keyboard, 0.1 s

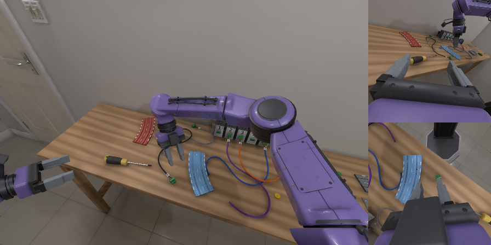R -30 512 359, 22 87 -43, -88 -1 -47, 37. L -397 476 303, 76 22 61, 64 -19 -74, 94. Base. Camera 1417, 0 67 74, 100 0 0

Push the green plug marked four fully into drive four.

R> a10 f12 s5 q3 x1
